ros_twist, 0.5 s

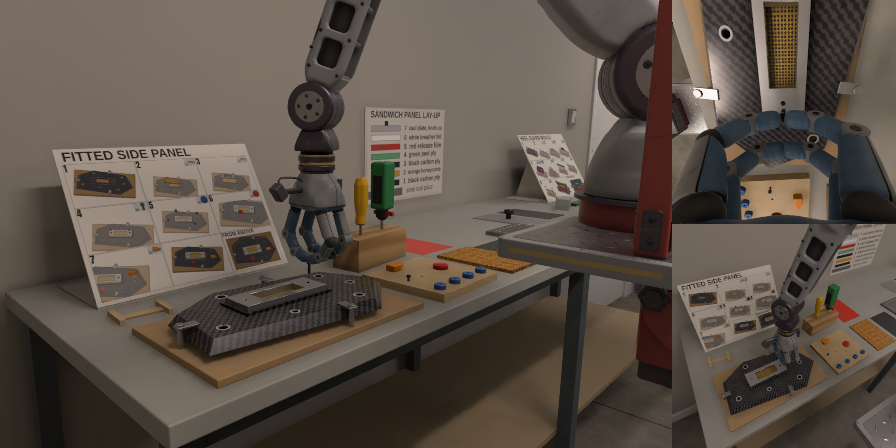R 611 240 86, 1 0 -100, 100 2 1, 3, tips 18 -10 131, 18 9 131, -18 6 130, -18 -6 130. Camera -37 820 311, 71 -68 -18, -69 -72 0

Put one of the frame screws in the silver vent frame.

twist: {linear: {x: 0.001, y: 0.008, z: -0.048}, angular: {x: 0.04, y: 0.06, z: 0.00}}
gripper: {position: 0.000}
thumb: {thumb_x: 0.000, thumb_y: 0.000, thumb_z: 0.000}
index: {index_x: 0.000, index_y: 0.000, index_z: 0.000}
middle: {middle_x: 0.000, middle_y: 0.000, middle_z: 0.000}
ring: {ring_x: 0.000, ring_y: 0.000, ring_z: 0.000}
